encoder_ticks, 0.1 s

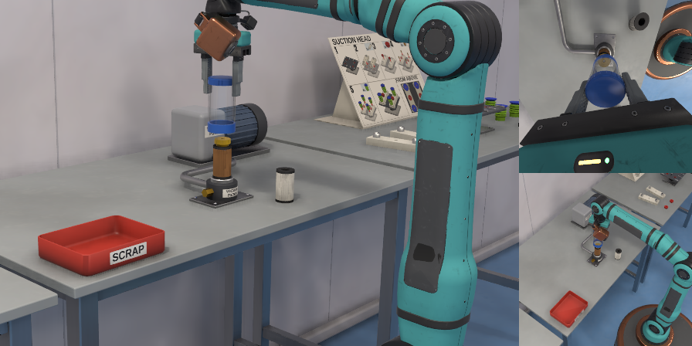R joints -8 -6 93 0 93 -107, 585 72 242, 0 0 -100, -91 -42 0, 57. Camera -866 1120 530, 76 -60 -25, -62 -79 2
1957,1978,3110,2045,3103,831,57

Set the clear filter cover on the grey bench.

1902,1955,3123,2046,3114,1182,49
